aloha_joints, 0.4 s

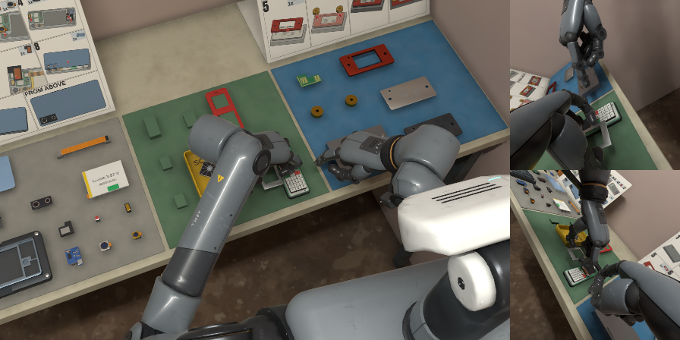R joints -2 28 -32 140 17 -83 12, 420 -92 75, 1 0 -100, 82 57 1, 0, tips 35 77 94, 30 110 121, 6 40 65, -13 38 59. L joints 14 22 -28 117 47 -83 -28, 476 45 35, 1 1 -100, -28 96 0, 19, tips 16 -21 108, 26 -70 110, 6 -44 65, -13 -42 58. Torso joints 690. Base. Camera -57 234 1087, 46 -14 -88, -24 -97 2
[0.247, 0.387, -0.482, 2.040, 0.823, -1.457, -0.496, 0.20, 0.016, -0.021, 0.108, 0.026, -0.070, 0.110, 0.006, -0.044, 0.065, -0.013, -0.042, 0.058, -0.041, 0.490, -0.551, 2.436, 0.305, -1.441, 0.207, 0.00, 0.035, 0.077, 0.094, 0.030, 0.110, 0.121, 0.006, 0.040, 0.065, -0.013, 0.038, 0.059, 0.690, 0.000, 0.000, 0.000]

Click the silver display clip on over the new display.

[0.384, 0.303, -0.538, 1.841, 0.809, -1.391, -0.503, 0.05, 0.017, -0.027, 0.107, 0.025, -0.063, 0.107, 0.006, -0.045, 0.064, -0.013, -0.043, 0.057, -0.041, 0.489, -0.551, 2.436, 0.305, -1.441, 0.207, 0.00, 0.035, 0.077, 0.094, 0.029, 0.110, 0.121, 0.006, 0.040, 0.064, -0.013, 0.038, 0.059, 0.690, 0.000, 0.000, 0.000]
